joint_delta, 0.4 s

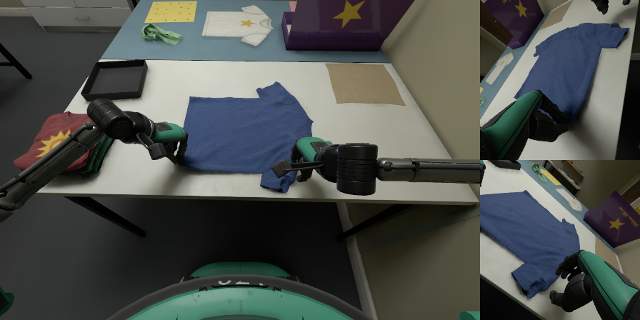R joints 84 65 -108 140 24 -71 89, 378 -147 851, 3 0 -100, 100 4 3, 32, tips 15 24 124, 21 70 126, 4 70 125, -13 71 121, -27 72 109. L joints 23 50 -32 117 51 -69 2, 434 174 818, -10 9 -99, -76 63 13, 0, tips 16 -38 125, 22 -50 125, 8 -48 126, -13 -47 122, -27 -49 110. Torso joints 257. Base. Head 0 51. Camera 122 0 1296, 54 0 -84, 0 -100 0

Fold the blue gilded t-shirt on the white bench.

R475432511494492398592500t500499499i500500500m500500499r500500500l500499500 L500500500500500500499500t503466484i496520491m498509495r500500500l500500500 B500500500 E500500
